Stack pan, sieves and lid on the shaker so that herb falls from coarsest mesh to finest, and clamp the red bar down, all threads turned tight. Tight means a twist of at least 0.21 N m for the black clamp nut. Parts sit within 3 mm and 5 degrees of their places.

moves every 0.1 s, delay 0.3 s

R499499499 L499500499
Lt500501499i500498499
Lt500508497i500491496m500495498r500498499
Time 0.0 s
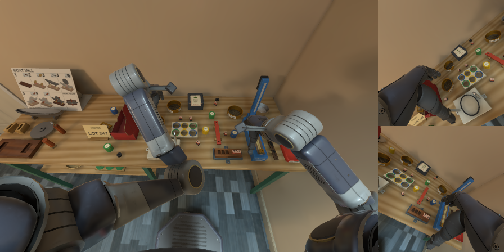C552 R558613323500600500508500600096t515488623i521606624m504606625r487607622l472604602e612602259 L470606356500600500492500400096t515512623i521394624m504394625r487393622l472396602e498603282

Lt499515492i500484491m500490494r500492495l499495497
Lt500520487i500479485m500482487r500485490l499489492
Lt500517487i500483488m500482486r500483488l498483485
Lt500510491i500490490
Li500495494m500493494r500492494
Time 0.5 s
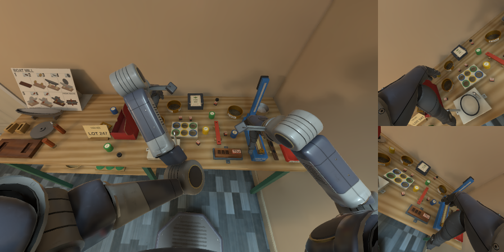C552 R558613323500600500508500600096t515488623i521606624m504606625r487607622l472604602e612602259 L470606356500600500492500400096t515520620i521388622m504389623r487390620l472395602e498603282

Lt500501498i500498497m500497498r500494495l500496495
Lt500500499l499496495
Rt500499499i500502499
Rt500492497i500509496m500505498r500503499
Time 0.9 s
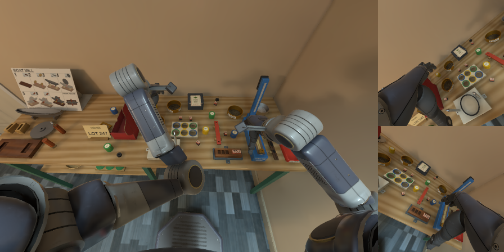C552 R558613323500600500508500600096t515488623i521606624m504606625r487607622l472604602e612602259 L470606356500600500492500400096t515536607i521371608m504371609r487373608l470379589e498603282

Rt498485492i500517490m500512493r500509495l499505497
Rt500480487i500520486m500520486r500516490l499511492
Rt500484488i500517487m500515489r500517488l498517485
Rt499490491i500510490m500510491r500511491
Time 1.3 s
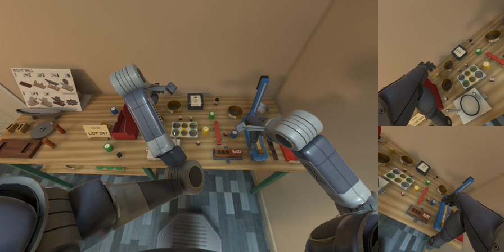C552 R558613323500600500508500600096t515486622i521606624m504607625r487607621l472604602e612602259 L470606356500600500492500400096t515536606i521370607m504370608r487369604l470377586e498603282

Rt500496495m500506495r500507494
Rr500505495l500504495
Rl499504495
R499502499i500500499 L499501499
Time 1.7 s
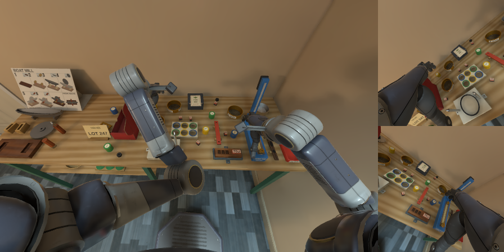C552 R558613323500600500508500600096t514465609i521628610m504626612r487625609l470619590e612602259 L470606356500600500492500400096t515536606i521370607m504370608r487369604l470376585e498603282

R499508499e500508500 L499507499e500508501
R499516499e500516502 L499516499e500516501
R499522499e500522500 L499523499e500522500
R499526499e498525497 L499526499e499525498
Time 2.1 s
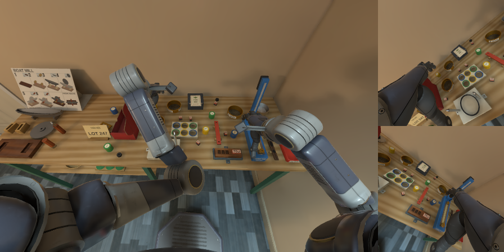C552 R558614323500600500508500600096t515464606i521630607m504630609r487630605l470623586e611603259 L470606356500600500492500400096t515536606i521370607m504370608r487369604l470376585e498603282

R498525499l500502498e499524498 L499525499e498524498
R499520499e500521500 L498521498e499521500
R499518499e500520501 L498519498e500519501
R499519498e500520501 L499519499e500519501
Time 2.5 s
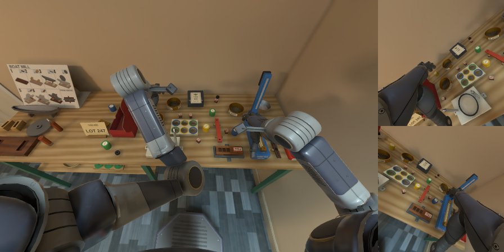C552 R558615323500600500508500600096t515464606i521630607m504630609r487630604l470623585e611603258 L470607356500600500492500400096t515536606i521370607m504370608r487369604l470376585e498604282

R499520499e500520501 L499519499e500520501
R499518499e501519502 L499518499e500519502
R499513499e501516506 L499514499e501516504
R499506499e501509505 Le501508504
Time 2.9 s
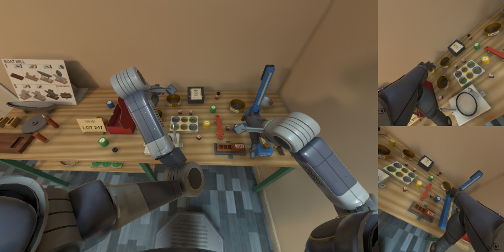C552 R558615323500600500508500600096t515464606i521630607m504630609r487630604l469625583e611604258 L470608356500600500492500400096t515536606i521370607m504370608r487369604l470376585e498604281

hold
hold
hold
hold
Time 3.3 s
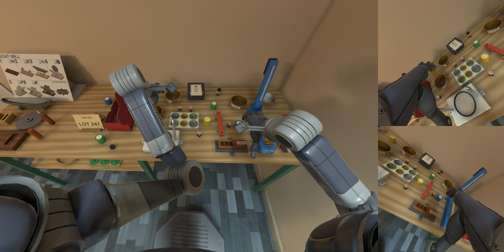C552 R558613323500600500508500600096t515464606i521630607m504630609r487630604l469625583e612602259 L470606356500600500492500400096t515536606i521370607m504370608r487369604l470376585e498603282

hold
L499499500
L498497502502500500500
L496492504503499500500e495502505
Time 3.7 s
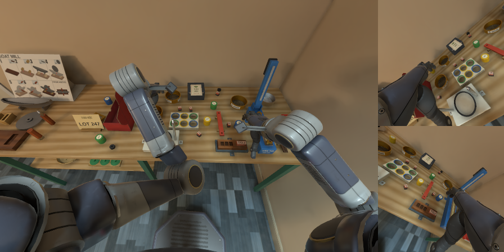C552 R558613323500600500508500600096t515464606i521630607m504630609r487630604l469625583e612602259 L470606356500600500492500400096t515536606i521370607m504370608r487369604l470376585e498603283

L495488506504498500500e492502508
L494484509506498500500e490502509
L494480511508498500500e488503511
L493477512509498500500e485503513
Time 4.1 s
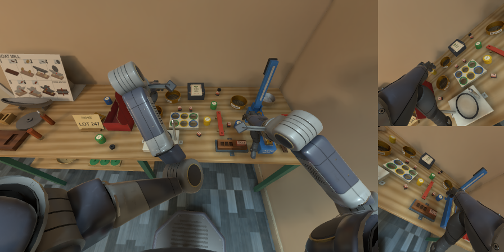C552 R558613323500600500508500600096t515464606i521630607m504630609r487630604l469625583e611602259 L469603357500600503493503400096t515536606i521370607m504370608r487369604l470376585e497603283

L493475512509498500500e482503514
L493473512510498500500e479503515
L493472512510498501500e476504516
L494471512511498501500e474504516
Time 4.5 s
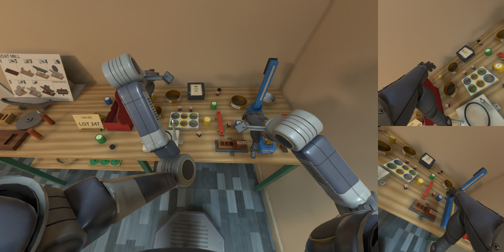C552 R558613323500600500508500600096t515464606i521630607m504630609r487630604l469625583e612602259 L467594363499599514496514401096t515536606i521370607m504370608r487369604l470376585e493604288

L496472510510499502500e471504515
L498476509509500502500e468504514
L499480507508501502500e466505512
L500485506507501503500e464505510
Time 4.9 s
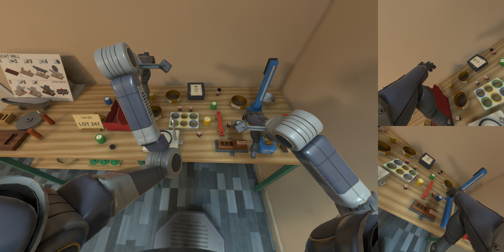C552 R558613323500600500508500600096t515464606i521630607m504630609r487630604l469625583e612602259 L465582369497596529498529404096t515536606i521370607m504370608r487369604l470376585e483606295

L502490505506501503500e463505507
L503497503504502503500e462504505
L503503502502503503500e461503503
L503509501500502503500e460502501
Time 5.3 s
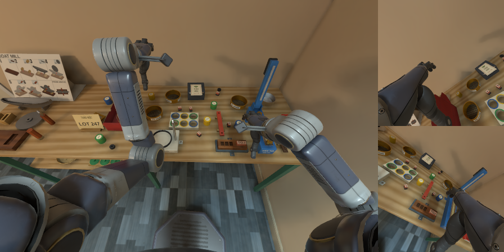C552 R558613323500600500508500600096t515464606i521630607m504630609r487630604l469625583e612602259 L465574373493592540496539408096t515536606i521370607m504370608r487369604l470376585e468607301

L502515499498501501500e460501498
L499520498497500499500e460501495
L497524496495500498500e460500493
L496528494493499498500e462499492
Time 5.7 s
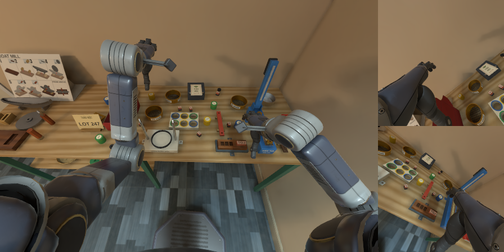C552 R558613323500600500508500600096t515464606i521630607m504630609r487630604l469625583e612602259 L467576375489590541491541409096t515536606i521370607m504370608r487369604l470376585e451609302

L495532492492498498500e464499490
L493534490491498497500e467499487
L492535488491497496500e469499486
L491536486490497496500e472499485
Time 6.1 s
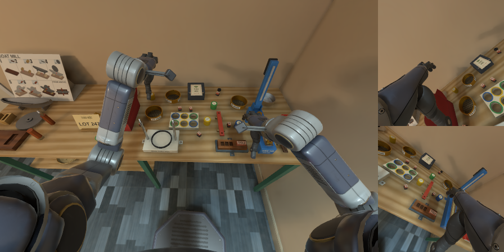C552 R558613323500600500508500600096t515464606i521630607m504630609r487630604l469625583e612602259 L466588373491594533494533406096t515536606i521370607m504370608r487369604l470376585e434609299

L491535485490496497500e476499486
L491532485490496497500e479498487
L492530485491496497500e482498487
L492526485492496497500e485498488
